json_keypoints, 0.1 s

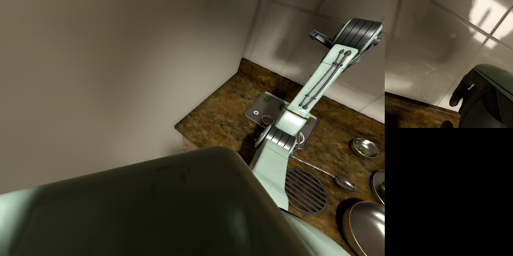R 688 446 1116, 10 15 -98, 95 27 13, 16, tips 22 32 129, 23 81 130, 8 52 89, -13 48 79. Base. Head 76 58. Camera 46 67 1526, 13 51 -85, 97 -24 0
{"arm": {"points": [676.5, 428.2, 1234.4, 671.1, 441.3, 1113.9, 705.3, 450.8, 1118.8], "thumb": [21.7, 31.7, 129.3], "index": [22.9, 80.9, 130.1], "middle": [8.3, 52.2, 88.9], "ring": [-13.3, 48.3, 79.3]}, "base": [0.0, 0.0, 0.000], "head": [1.328, 1.011]}

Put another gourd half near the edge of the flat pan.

{"arm": {"points": [677.5, 427.7, 1197.1, 670.7, 442.6, 1076.9, 706.3, 445.6, 1080.6], "thumb": [21.7, 31.8, 129.3], "index": [22.8, 80.9, 130.1], "middle": [8.3, 52.3, 88.7], "ring": [-13.3, 48.3, 79.4]}}
